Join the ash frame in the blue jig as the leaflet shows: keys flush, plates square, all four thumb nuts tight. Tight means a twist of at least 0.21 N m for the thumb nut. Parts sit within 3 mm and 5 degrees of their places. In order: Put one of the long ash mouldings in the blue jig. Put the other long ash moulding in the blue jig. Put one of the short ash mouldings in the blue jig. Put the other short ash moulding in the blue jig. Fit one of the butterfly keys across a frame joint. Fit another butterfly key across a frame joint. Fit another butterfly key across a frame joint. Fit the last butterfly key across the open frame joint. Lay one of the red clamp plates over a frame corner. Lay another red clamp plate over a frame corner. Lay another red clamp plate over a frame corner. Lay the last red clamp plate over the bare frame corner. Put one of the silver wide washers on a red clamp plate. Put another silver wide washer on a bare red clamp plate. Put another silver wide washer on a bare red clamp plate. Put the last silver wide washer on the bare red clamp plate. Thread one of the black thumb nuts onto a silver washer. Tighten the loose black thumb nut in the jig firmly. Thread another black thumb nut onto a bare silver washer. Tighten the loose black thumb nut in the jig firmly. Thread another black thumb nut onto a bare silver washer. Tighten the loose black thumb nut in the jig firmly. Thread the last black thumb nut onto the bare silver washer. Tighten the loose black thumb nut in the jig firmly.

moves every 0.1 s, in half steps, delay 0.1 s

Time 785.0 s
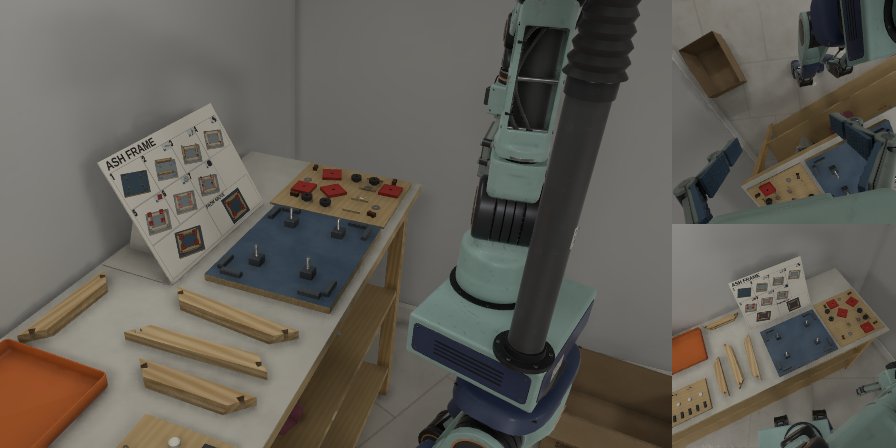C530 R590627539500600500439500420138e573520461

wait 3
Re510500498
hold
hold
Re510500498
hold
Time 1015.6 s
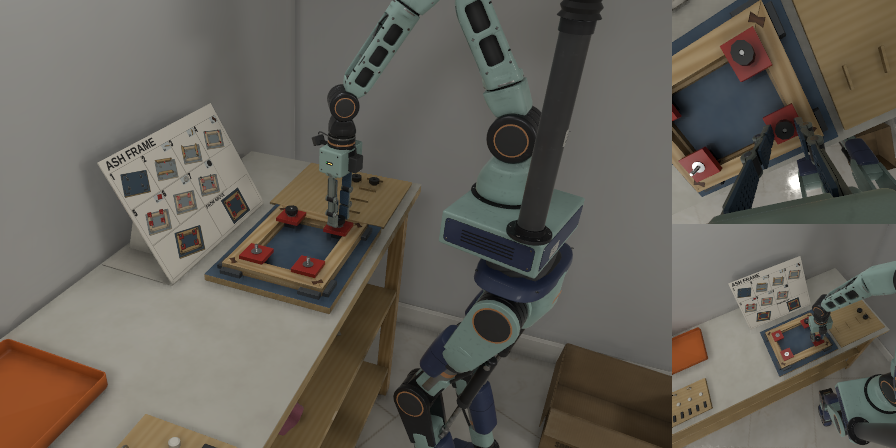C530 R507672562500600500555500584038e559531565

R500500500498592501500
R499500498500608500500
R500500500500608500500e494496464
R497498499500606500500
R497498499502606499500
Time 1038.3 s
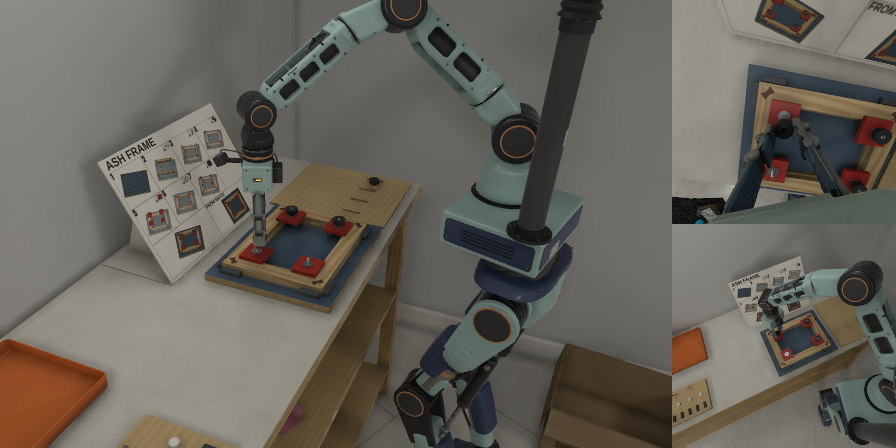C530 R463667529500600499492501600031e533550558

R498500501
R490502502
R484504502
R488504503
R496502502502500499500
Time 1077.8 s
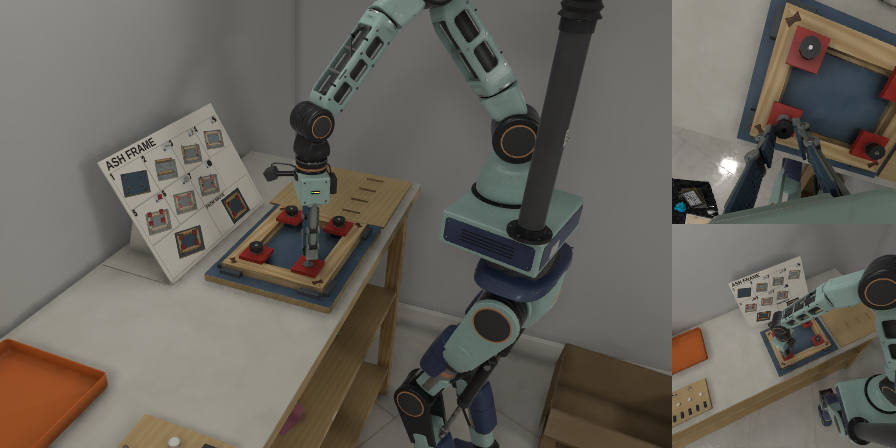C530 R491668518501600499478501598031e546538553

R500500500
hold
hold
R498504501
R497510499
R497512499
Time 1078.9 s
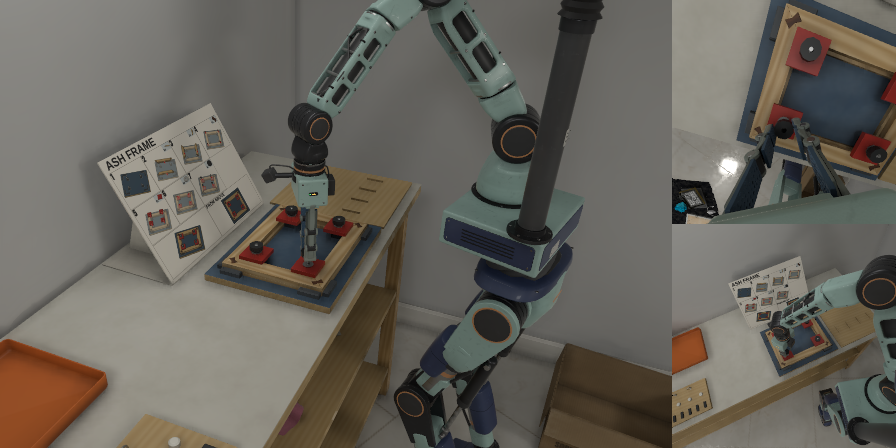C530 R491669518500600499478501598031e545539553

hold
hold
hold
R499502498
R499504498
R500506500
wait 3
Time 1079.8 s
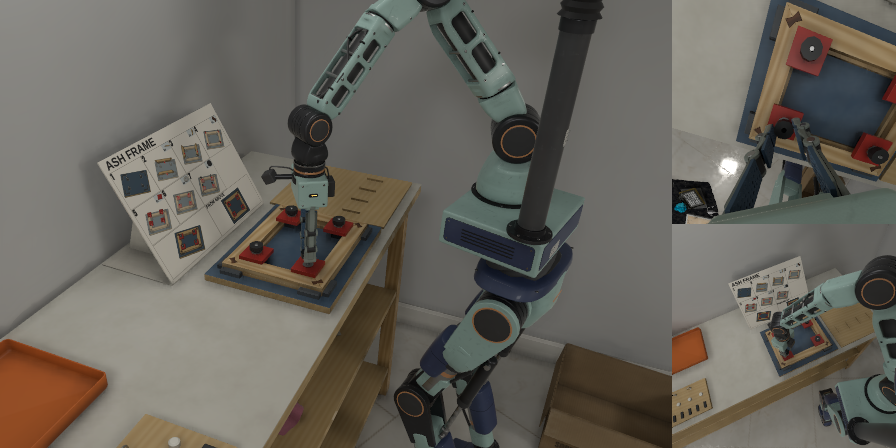C530 R491669518500600499478501598031e544539553

R498502501
R498504501
R498506501
hold
R500502500
R500502500
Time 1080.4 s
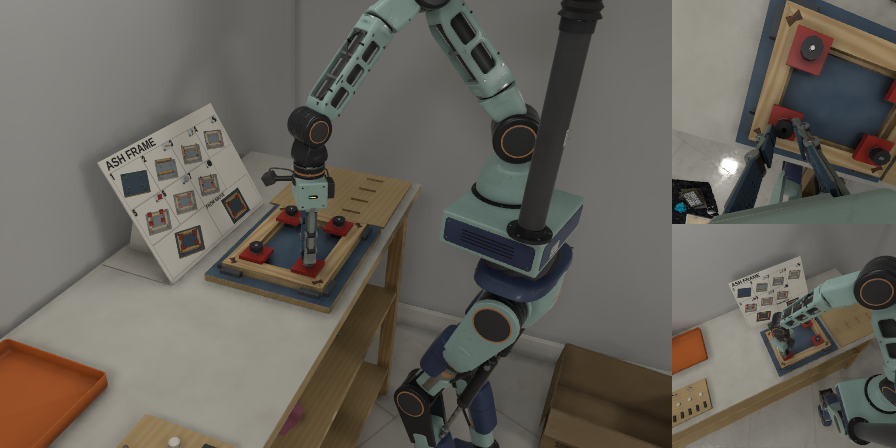C530 R491670518500600499479501598031e544539553

R498502501
R498504501
hold
R498504501
hold
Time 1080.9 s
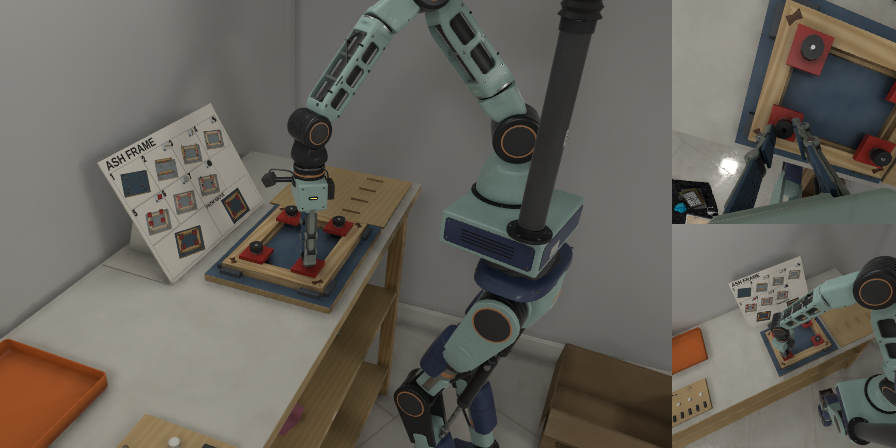C530 R491671518500600499479501598031e543540553

hold
hold
R498502501
R498504501
hold
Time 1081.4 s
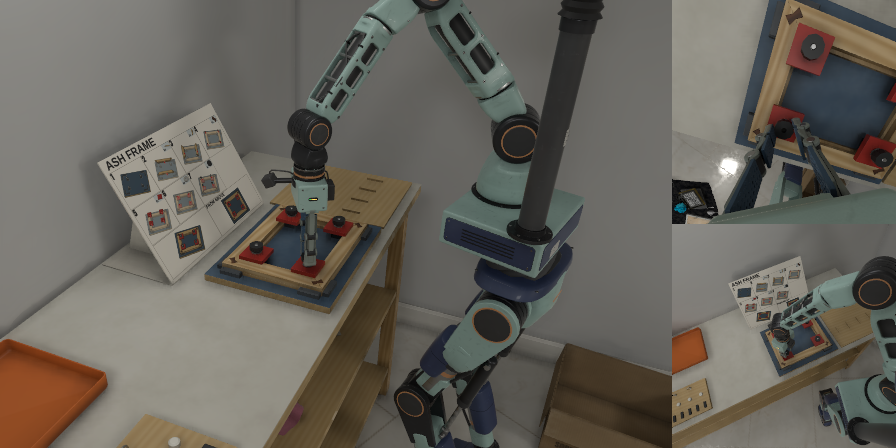C530 R491672518501600499479501598031e543540553

R498504501
hold
hold
hold
hold
R500504500
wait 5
R499504503
R501504502
R502504499
hold
hold
R499504498
hold
R498504496
R497504499
R496504500
hold
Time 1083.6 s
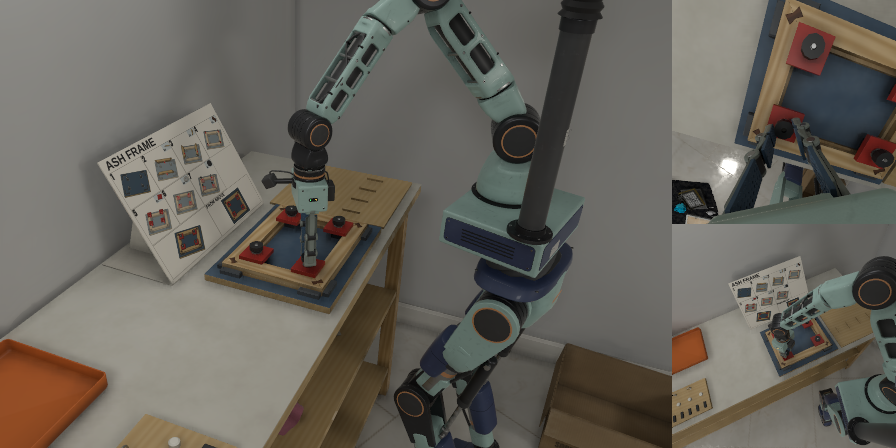C530 R491672518501600499479501598031e543540553

R496504502
R497504503
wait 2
R500502504
R500504506
R502504504
R503504503
R504504505500500500500
R505504502
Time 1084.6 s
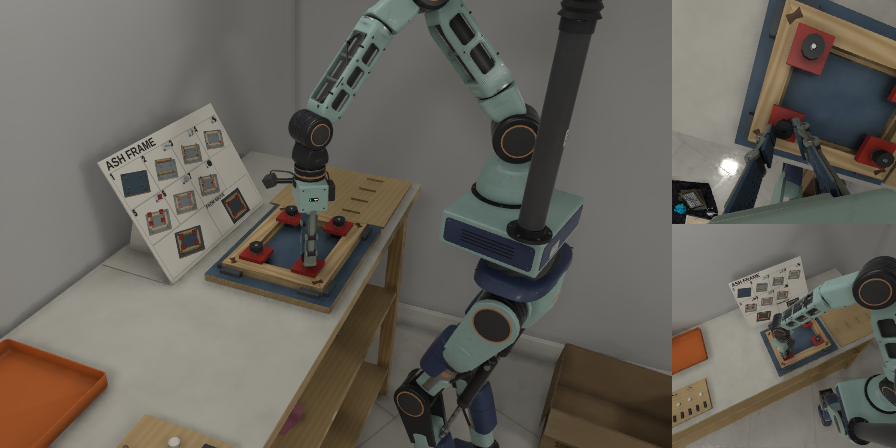C530 R491672518500600499479501598031e543540553

R504504500
hold
R506504498
R505504496
R502504495
hold
R501506493
R499504492
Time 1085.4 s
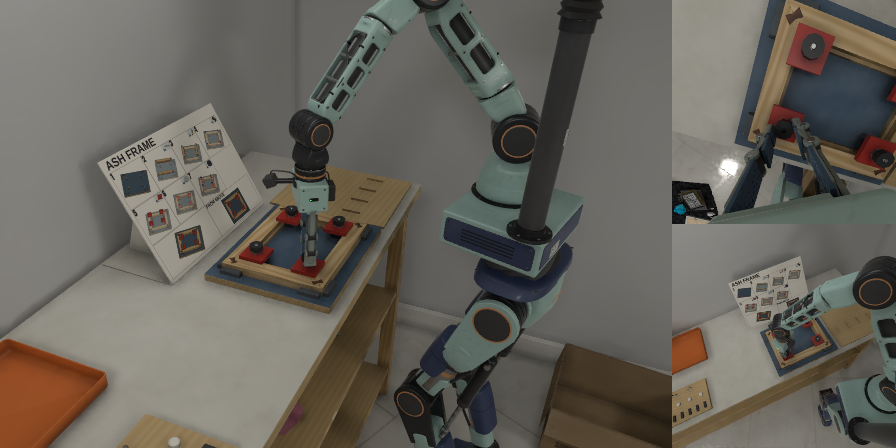C530 R491672518500600499479501598030e543540553

R497504493
hold
R495504493
hold
R498504496
R499504498
R500504500498502501500
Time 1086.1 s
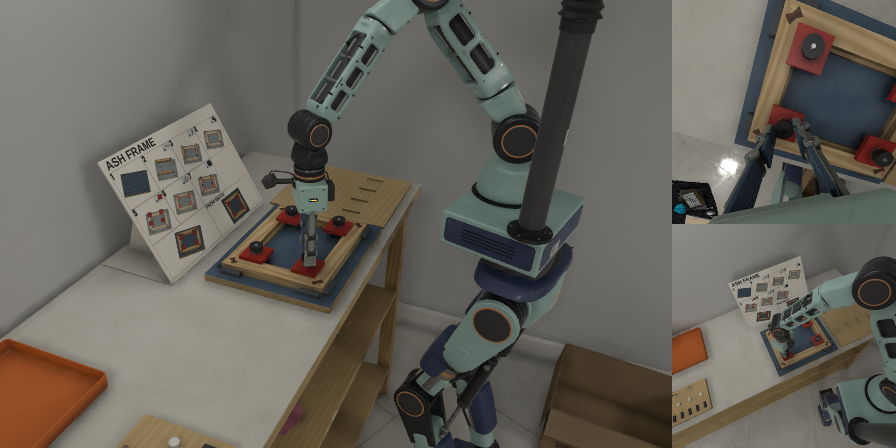C530 R491672518500600499479501598030e543540553

hold
R503502501
R503504501
hold
hold
